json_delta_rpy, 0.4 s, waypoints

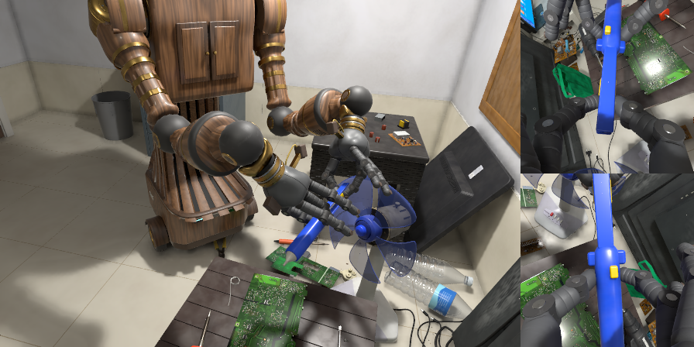R 710 -23 255, 24 60 -76, 84 27 48, 18, tips 0 -18 144, 23 78 145, 0 18 146, -23 77 145. L 670 79 269, 53 -56 -64, -85 -30 -44, 7, tips 0 12 144, 23 -94 136, 0 -12 146, -23 -94 136. Camera 1121 -414 685, -73 45 -51, 51 86 3

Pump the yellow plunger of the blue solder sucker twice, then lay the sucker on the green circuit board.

{"right": {"position": {"x": -2.6, "y": 7.2, "z": 0.9}, "rotation": {"roll": 0.5, "pitch": 0.1, "yaw": 0.6}, "grip": 0.03, "thumb": {"thumb_x": 0.0, "thumb_y": 28.6, "thumb_z": -14.8}, "index": {"index_x": 0.0, "index_y": -0.1, "index_z": 0.1}, "middle": {"middle_x": 0.0, "middle_y": -43.2, "middle_z": -26.9}, "ring": {"ring_x": 0.0, "ring_y": -0.1, "ring_z": 0.1}}, "left": {"position": {"x": -5.4, "y": 9.6, "z": 2.2}, "rotation": {"roll": -0.6, "pitch": 0.2, "yaw": -0.1}, "grip": 0.11, "thumb": {"thumb_x": 0.0, "thumb_y": 3.9, "thumb_z": 0.3}, "index": {"index_x": 0.0, "index_y": -0.4, "index_z": -0.3}, "middle": {"middle_x": 0.0, "middle_y": -4.0, "middle_z": 0.4}, "ring": {"ring_x": 0.0, "ring_y": -0.4, "ring_z": -0.3}}}
